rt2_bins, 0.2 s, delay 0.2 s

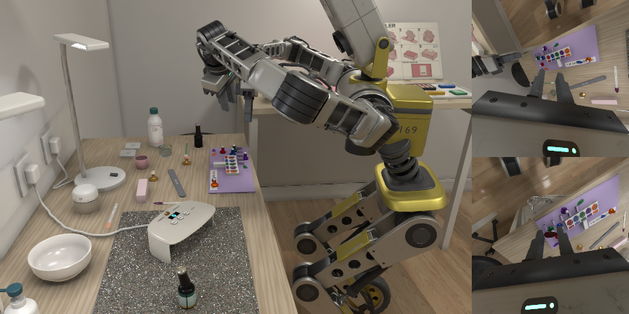R 387 -103 867, 0 31 -95, 1 95 31, 26. L 414 133 991, -8 -48 -88, 39 79 -47, 23. Base. Camera 240 1172 1314, 13 -90 -42, -99 -15 0

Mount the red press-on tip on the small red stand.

0 127 124 141 166 135 119 200 125 103 133 94 114 109 202 128 128 128
